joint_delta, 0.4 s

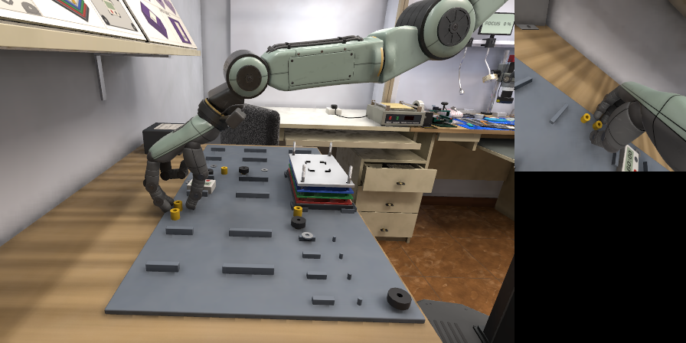R joints -19 40 43 -7 -47 12, 788 242 27, 0 0 -100, 98 17 0, 25, tips 20 34 148, 30 78 150, 8 78 150, -13 49 80. Torso joints 709. Base. Camera 569 716 281, 14 -92 -36, -99 -16 3

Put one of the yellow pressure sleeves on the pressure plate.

R500499501500499500491t500504500i500496500m500494499r500500500
